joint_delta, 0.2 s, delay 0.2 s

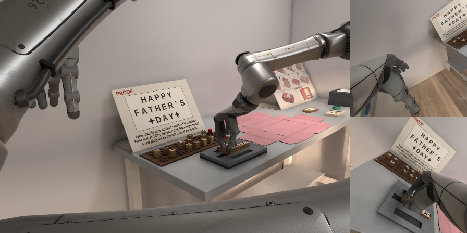R joints 93 61 -88 104 -115 66 -103, 645 -170 50, 0 0 -100, 99 -10 0, 2, tips 16 38 134, 18 64 135, 7 49 68, -11 47 60. L joints 61 71 -17 122 76 -106 54, 585 336 280, 0 0 -100, -100 0 0, 104, tips 9 10 133, 25 -112 135, 6 -113 135, -11 -113 131. Torso joints 556. Base. Camera 142 495 364, 72 -65 -25, -68 -73 -5

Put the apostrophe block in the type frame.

R500488496487503517512498t502519494i503480492m500500500r500500500 B500500500
